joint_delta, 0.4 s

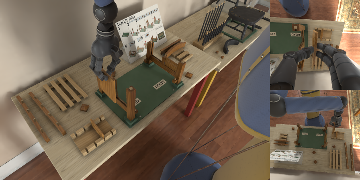R joints 98 17 -106 112 -70 -2 118, 647 76 1142, 5 9 -99, 40 91 10, 2, tips 0 -13 176, 15 11 178, -15 11 178. Torso joints 945. Base. Camera 317 528 1694, 26 -59 -77, -91 -42 2

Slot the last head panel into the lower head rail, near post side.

R561554482570513544510498t500522489i500484493m500481491
